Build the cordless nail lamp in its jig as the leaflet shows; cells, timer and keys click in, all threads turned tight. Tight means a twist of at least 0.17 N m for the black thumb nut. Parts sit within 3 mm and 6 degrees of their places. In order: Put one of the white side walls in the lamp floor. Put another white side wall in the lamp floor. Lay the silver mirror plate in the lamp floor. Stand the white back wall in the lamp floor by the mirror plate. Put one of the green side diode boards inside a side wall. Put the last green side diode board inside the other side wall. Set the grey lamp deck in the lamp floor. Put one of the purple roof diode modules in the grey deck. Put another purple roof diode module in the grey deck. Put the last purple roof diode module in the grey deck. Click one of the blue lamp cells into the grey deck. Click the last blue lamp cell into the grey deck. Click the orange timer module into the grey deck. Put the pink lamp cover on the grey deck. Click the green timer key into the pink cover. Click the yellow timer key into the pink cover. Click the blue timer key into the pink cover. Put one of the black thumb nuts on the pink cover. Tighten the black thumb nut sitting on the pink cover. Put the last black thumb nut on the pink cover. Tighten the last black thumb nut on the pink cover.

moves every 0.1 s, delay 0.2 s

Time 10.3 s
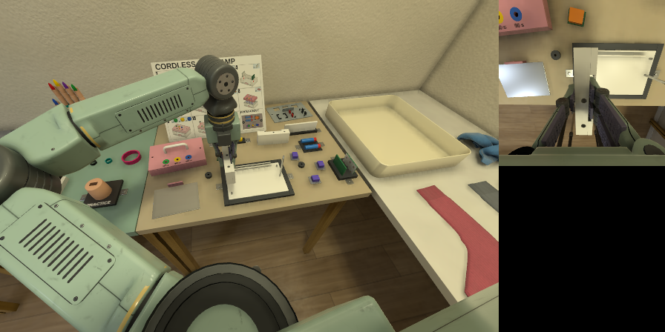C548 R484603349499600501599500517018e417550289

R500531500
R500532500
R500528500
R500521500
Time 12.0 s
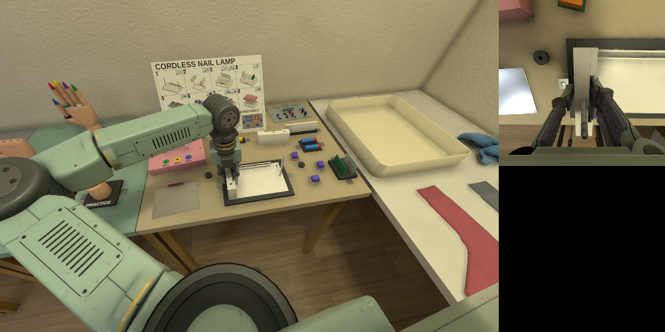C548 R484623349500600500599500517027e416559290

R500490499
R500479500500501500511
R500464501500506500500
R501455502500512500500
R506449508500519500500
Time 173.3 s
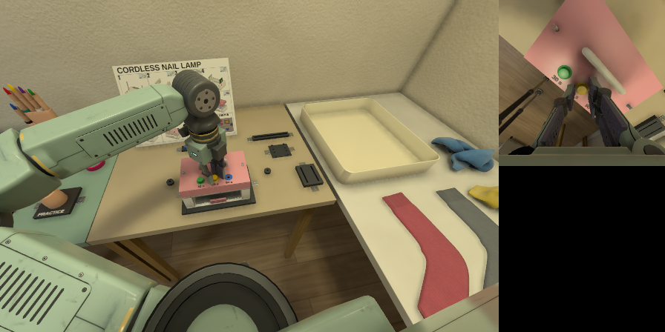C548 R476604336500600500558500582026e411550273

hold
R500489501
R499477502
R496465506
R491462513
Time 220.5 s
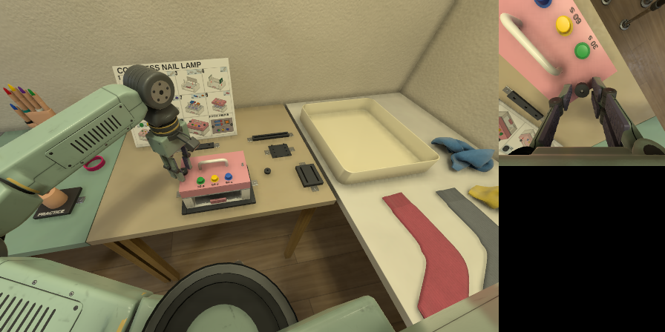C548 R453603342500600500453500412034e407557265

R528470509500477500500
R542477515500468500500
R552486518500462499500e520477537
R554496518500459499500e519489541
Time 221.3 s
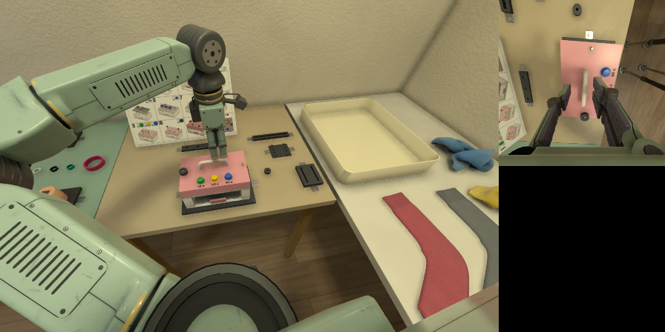C548 R484591352500600500537500407038e421540288

R546510516501458499500e524506537
R546516516501458499500e526503534
R543523515500459499500e524512534
R538533513500459500500e522515531
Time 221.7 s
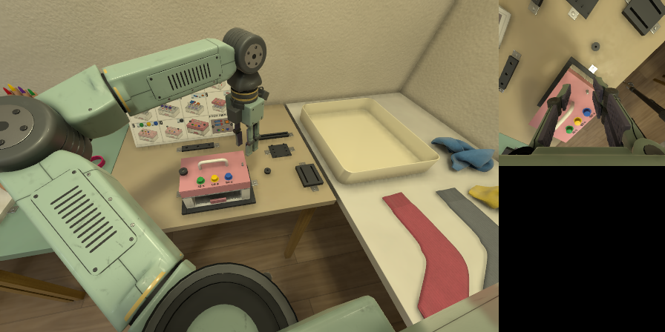C548 R503595358500600500583500444038e432542304

R532543511501459500500e519514525
R522547507501464500500
R513546504501471499500
R506538502501480499500
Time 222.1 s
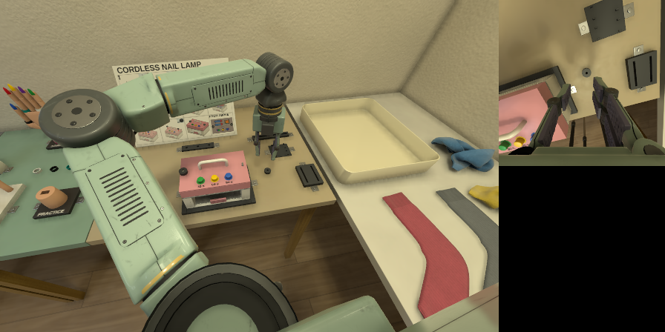C548 R517610363499600500600501496038e440547315

R502526501500488499500
R500512500500495500500
hold
hold
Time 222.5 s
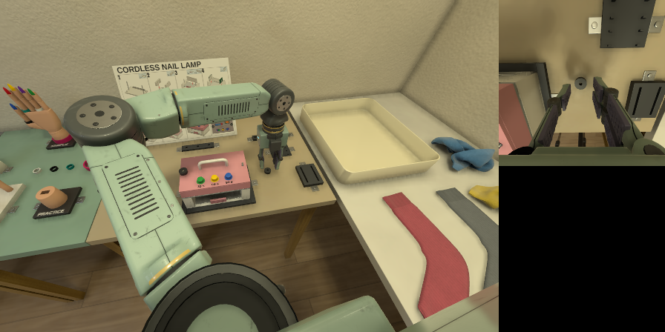C548 R518622363500600500599500516038e441551317

R500500500
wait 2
R499508500
R499515500
R499518500
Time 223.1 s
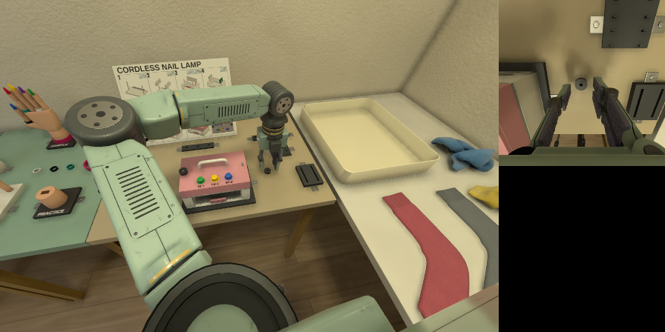C548 R518622363500600500599500516038e441551317

R500514500
R500507500
hold
hold
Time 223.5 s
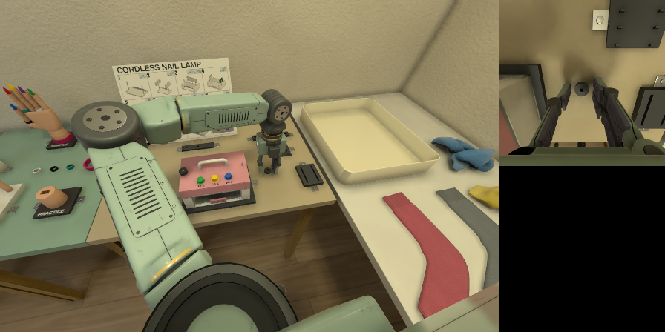C548 R518629363500600500599500516038e441554318

R500500499500499500462
hold
hold
hold
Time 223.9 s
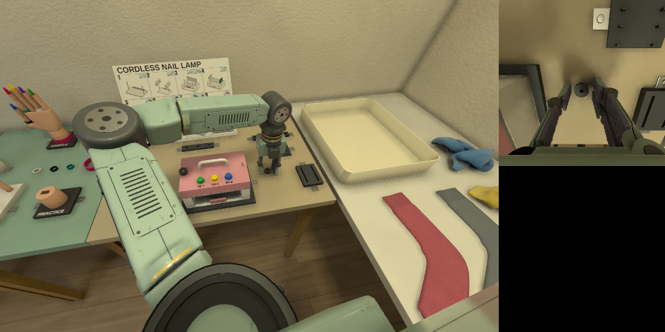C548 R518629363500600500599500517031e441554318

hold
hold
hold
hold
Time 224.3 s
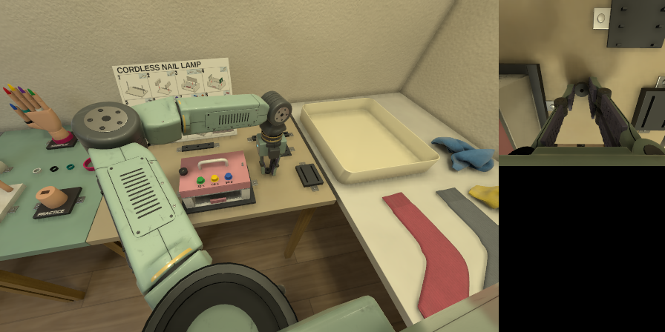C548 R518629363500600500599500517022e441554318

hold
hold
R499488500500494500500
R499475500500485500500
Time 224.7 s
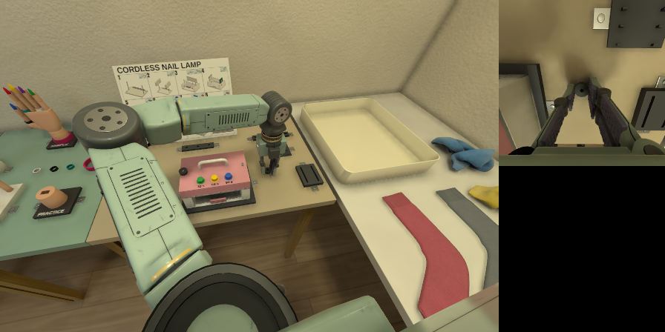C548 R518629363500600500599500517022e441554318

R497462499500474500500
R496458497500465500500e497483491
R493458496500460500500e494488490
R490461494500458500500e491495490
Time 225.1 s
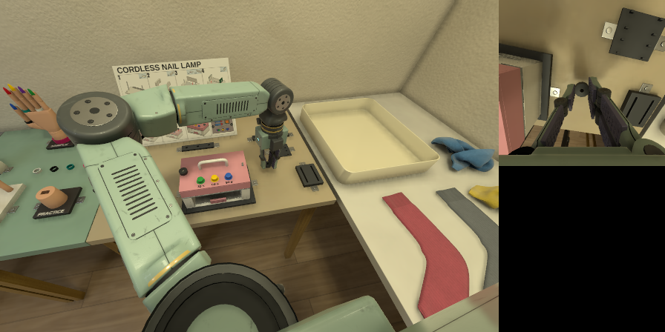C548 R517616362500600501588500548022e440547315

R485466491499457500500e488494487
R481471487499457500500e485498485
R474478484499457500500e479500479
R470487481500460500500e477497473
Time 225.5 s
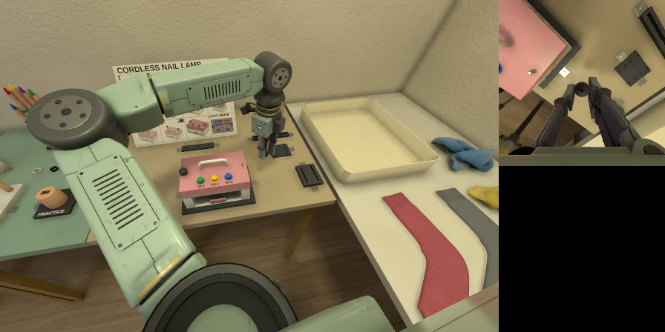C548 R511601359500600501545499589022e435544309

R467493480500464500500
R470497481499470500500
R479502486499481500500
R489506493499490500500
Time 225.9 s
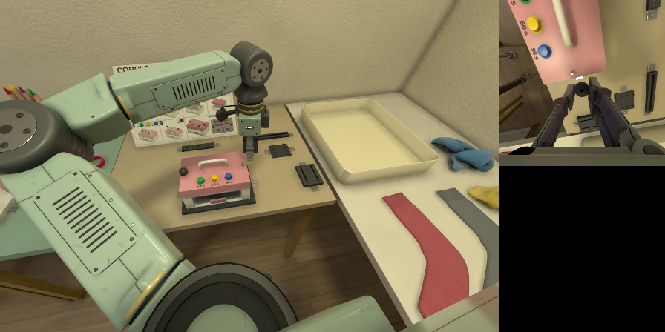C548 R499598351500600501497499600022e426542297

R496506497500496500500
hold
hold
hold
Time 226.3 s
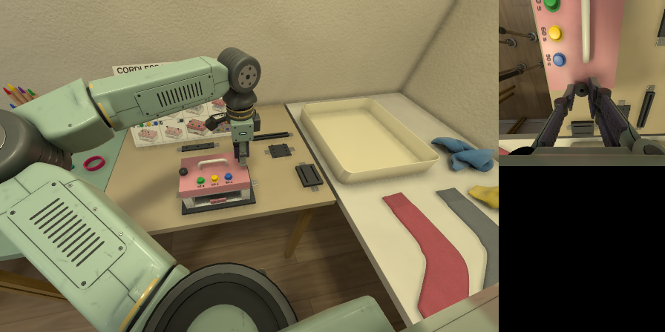C548 R496599349500600501487500599022e424542294

hold
R500501501
R500503501
R500505501
R500507500
R500507500
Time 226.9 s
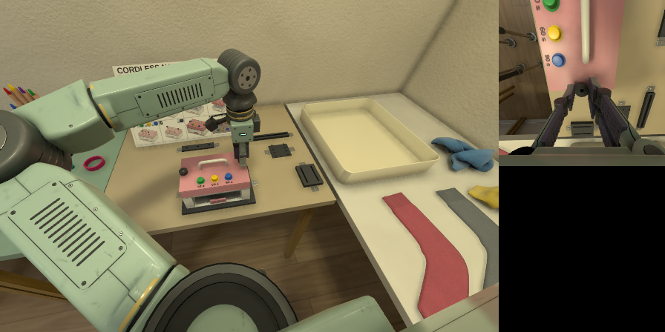C548 R496600350500600501487500599022e424542294

R500509500
R500509500499500500500
hold
hold
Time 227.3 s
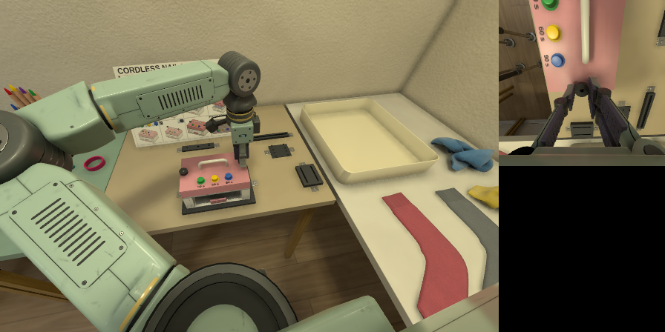C548 R496601350500600501487499599022e424543295

hold
R500508500
R500506500
R501505500
R500504499
R500503499
R499503499
R499503500
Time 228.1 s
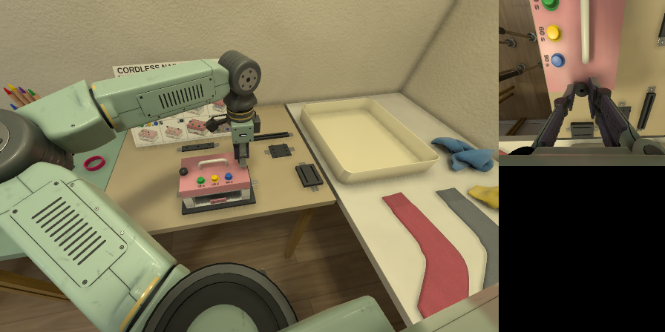C548 R496601350500600501487499599022e424542294

R499503501
hold
R500503501
R501504501
hold
R501503501
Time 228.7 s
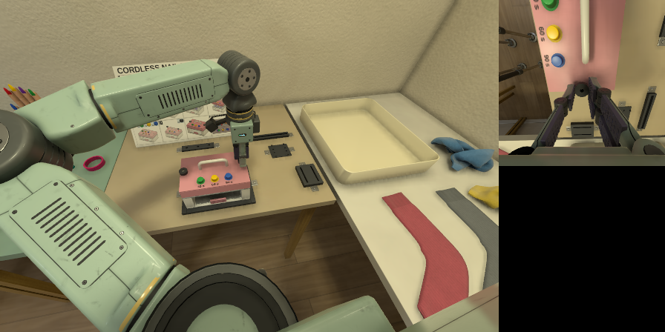C548 R496601350500600500487500599022e424542295

R502503501
R502503500
R502503499
R501503499
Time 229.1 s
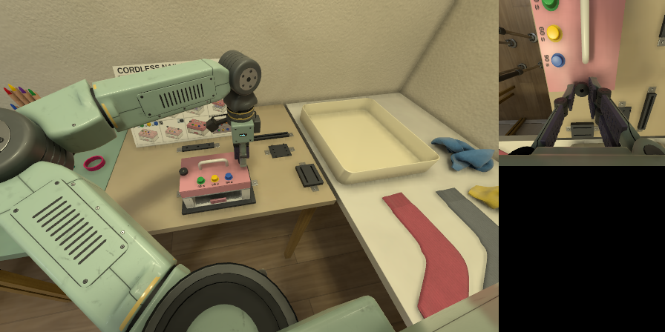C548 R496601350500600500487500599022e424542295

R500502501
R500501501
R500502501
R500504500
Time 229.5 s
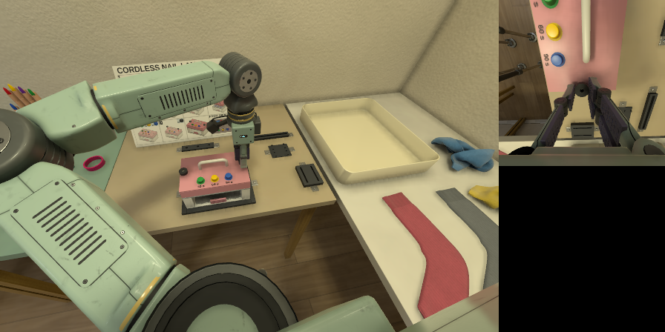C548 R496602350500600500487500599022e424542295

R500504500
R500504500
R500503500
R500504500
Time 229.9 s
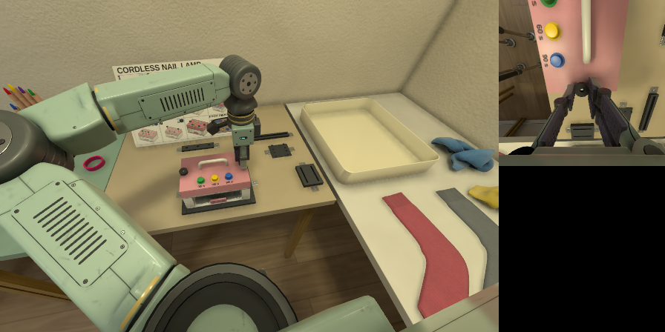C548 R496603350500600500487500599022e424543295

R500505500501500500500
hold
hold
hold
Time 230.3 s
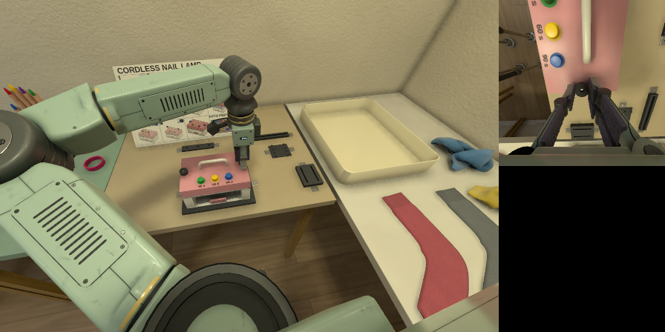C548 R496603350500600501487499599022e424543295

R500504500
hold
R500501501
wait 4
R500500500500524500508
R500500500500548500500
R500500500500560501500
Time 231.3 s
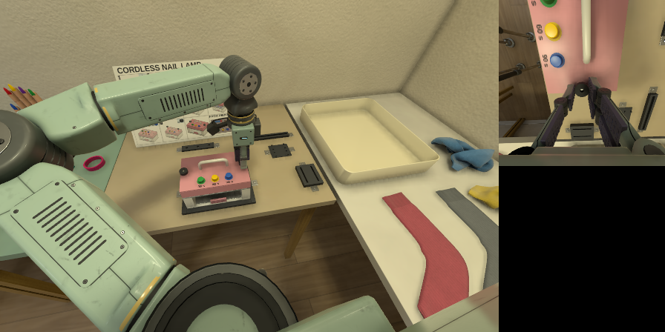C548 R496603350500600501489499599022e424544295

R500500501501560501500e497523508
R500500501501561501500
R500500501500561500500
R500500501500561500500
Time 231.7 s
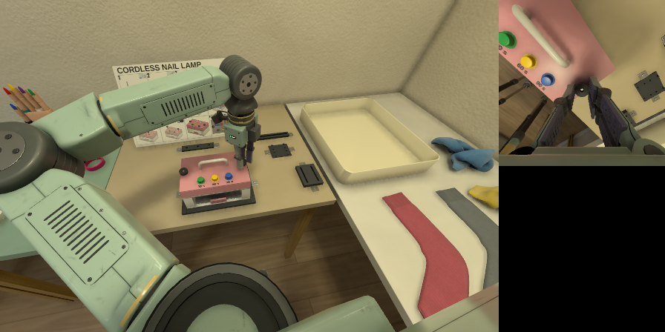C548 R496603349500600501566499575023e422552298

R501500501500561500500e500504502
R501500501501561500500
R501500501501561500500e500503501
R501500501501561500500e501498500
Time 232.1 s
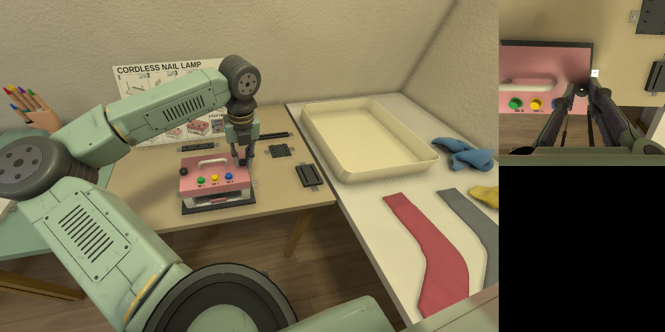C548 R496603349500600500600500498023e422556299

R501500501500561500500
R502500501501561501500e501497500
R502500501501562500500e501498500
R502500501501562500500
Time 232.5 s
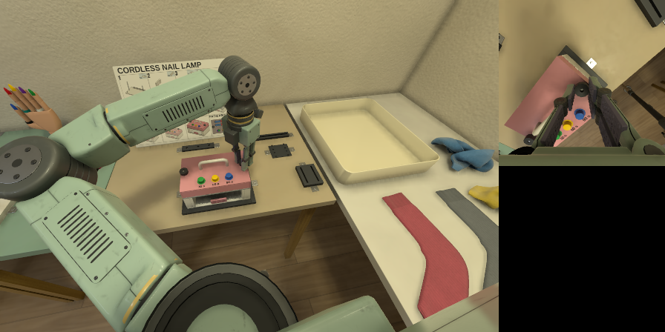C548 R496603349500600500564500423023e422557299

R502500501500560500500e500496499
R502500500500545500500
R502500500500531500500
R502500500500523500500
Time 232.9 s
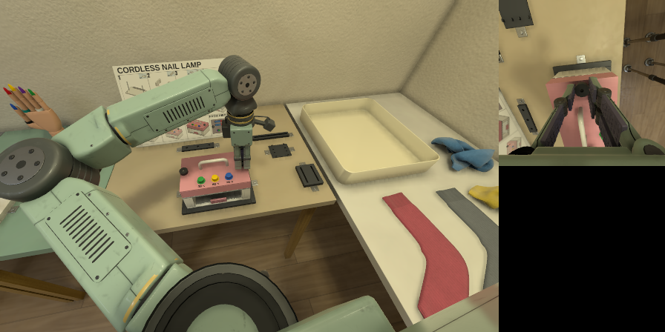C548 R496603350500600501486501401023e422556299

R502500500500521500500
R502500500500520500500
R502500500500523500500e499502500
R502500500500537500500e500494498
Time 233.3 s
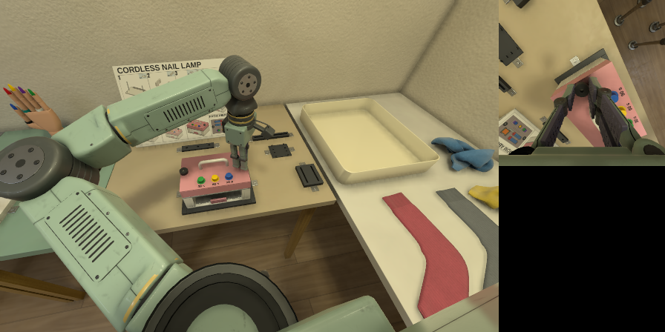C548 R496603350500600501455501411023e422558300

R501500500500551500500
R501500500500558500500e500495498
R501500500500562500500e500497499
R501500499500562500500e500500500
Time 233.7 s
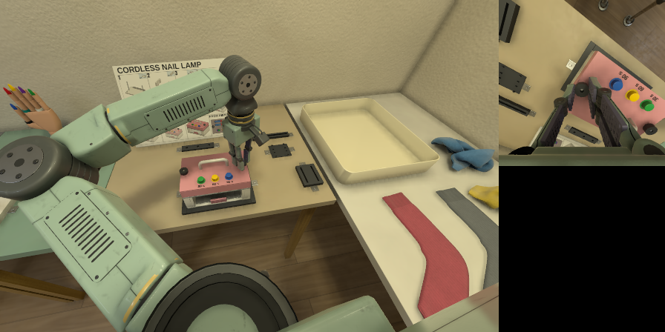C548 R496603350500600501414501449023e422557299

R501500499500562501500e501497500
R501500499500561501500
R501500499500554501510
R500500500500512500500
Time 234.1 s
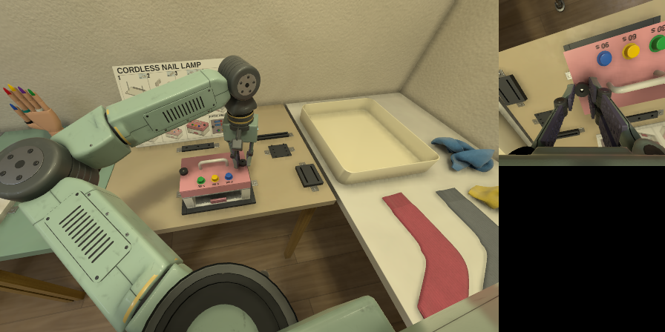C548 R496603350500600501405500533023e422557299

R500500500500468500500
R500500500500442500500e501480494
R500500500500437499500
R500500500500437499500
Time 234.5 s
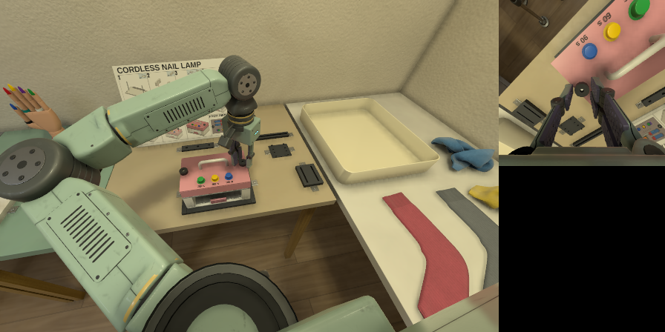C548 R496603350500600501406500533033e422555299

R500500500500436499500
R500499500500436499500e504476492
R500499500500437499500e502488496
R500500500500436499500e502493498
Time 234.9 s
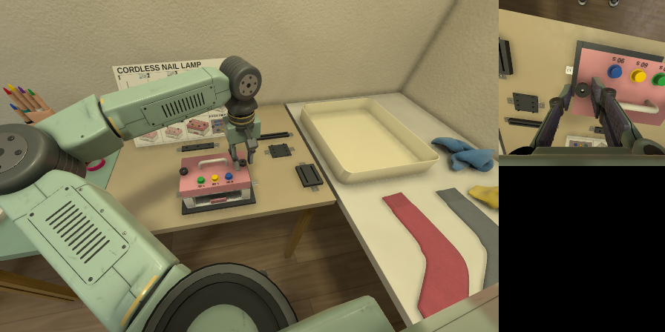C548 R496603350500600501415501447033e423546296

R500501500499437499500e499503501
R499500500499437499500e500499499
R500499500500436499500e499504501
R500500500500437500500e500498499
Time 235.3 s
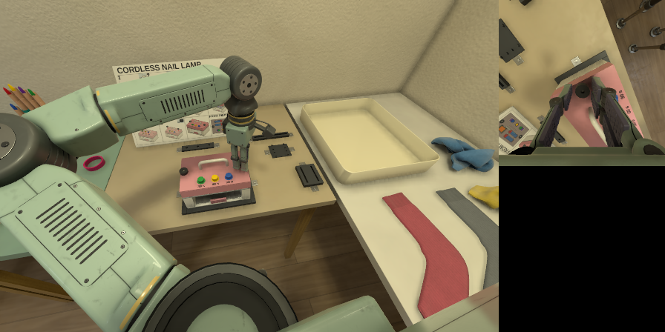C548 R496603350500600501488501401033e423545295

R500500500500438500500e500500500
R500500500500437500500e500498499
R500500500500436499500e499502500
R500500500500436499500e500500500
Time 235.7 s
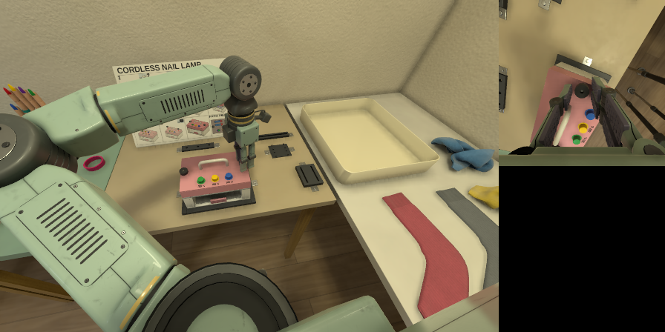C548 R496603350500600501569501428033e424545295

R500500500500437499500e499502500
R500500500500436500500e500499500
R500500500500437500500e500501501
R500500500500438499500e500500500
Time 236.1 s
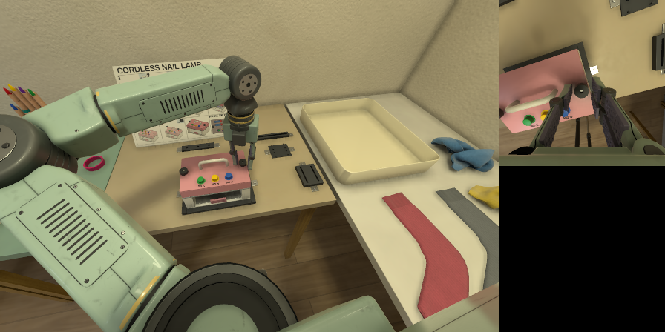C548 R496603350500600501600499510033e423545295

R500500500500437499500e500497498
R500500499499436499500e500499499
R500500500499436499500
R500500500500437499500e504484495
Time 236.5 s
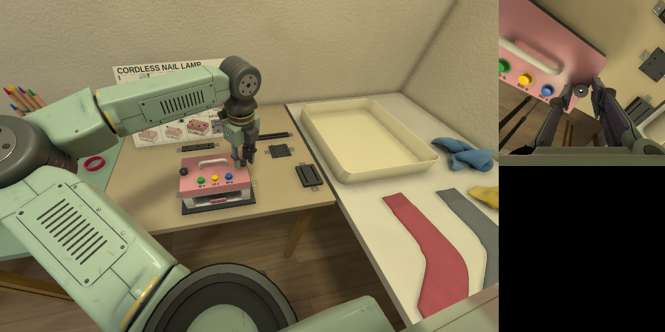C548 R496603350500600501556499583033e424545295

R500500500500444500488e501494498
R500500500500486500500e497514505
R500501501500531500500
R500500500500558501500
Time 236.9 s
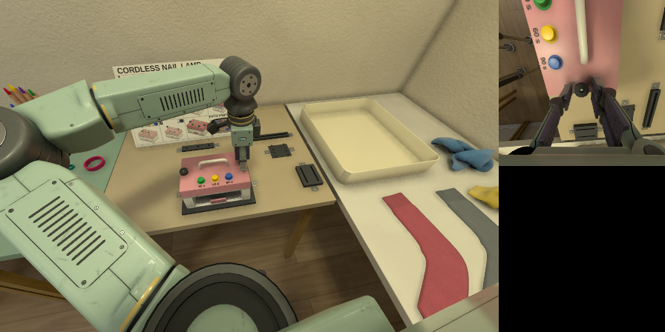C548 R496603350500600501480499598031e424543295

R500500500501564501500e497524508
R500500501500565501500
R500500501500563500497
R500500501500562500500
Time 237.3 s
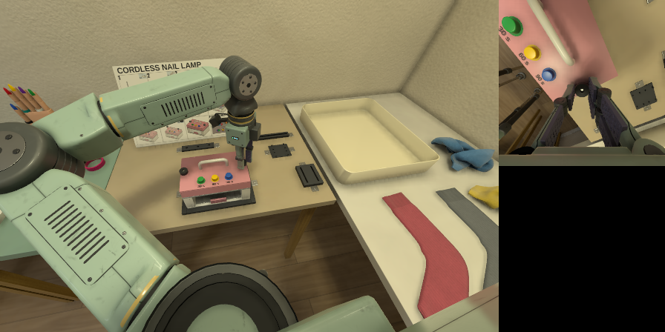C548 R496603349500600501554499584023e422553298

R501500501501564500500e499505501
R501500501501564500500
R501500501501561500500e500500500
R501500501500547500500e501492498
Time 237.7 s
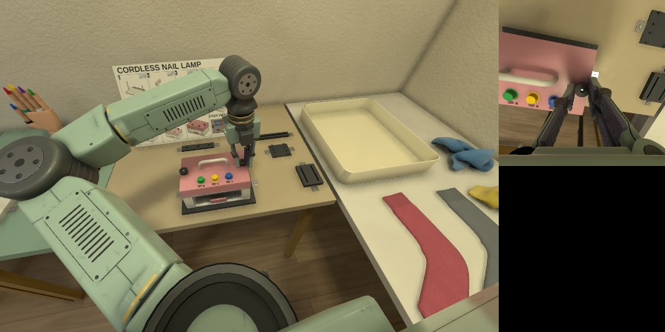C548 R496603349500600501599500511023e422557299

R501500501500533500500
R501500501500523500500
R501500501501521500500
R501500501501521500500
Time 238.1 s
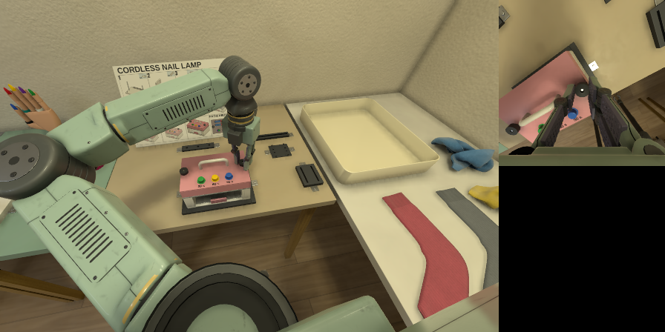C548 R496603350500600500588500452022e422556299

R502500501500523500500
R502500501500537500500e501496500
R502500500501552500500
R501500500501561500500e500499499
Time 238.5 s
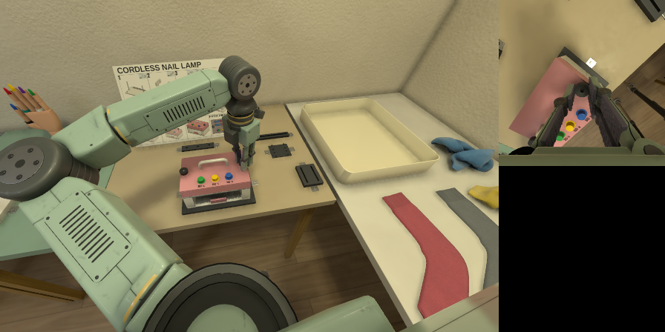C548 R496603350500600500568500427023e422557299

R501500500500564500500e500498499
R502500500500565500500
R502500500500561500500e500497499
R501500500500548500500e500494498
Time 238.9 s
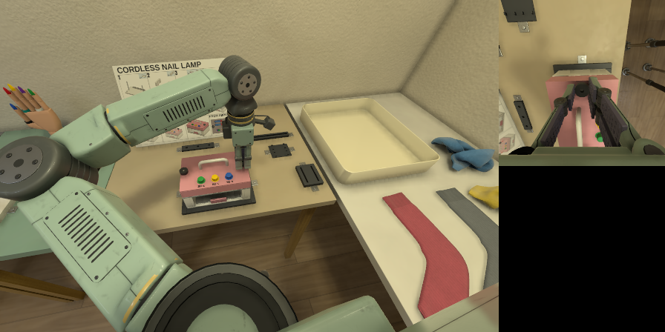C548 R496603350500600501491501400023e422557299

R501500500500532500500
R501500500500523500500
R501500499500521500500
R501500499500520500500
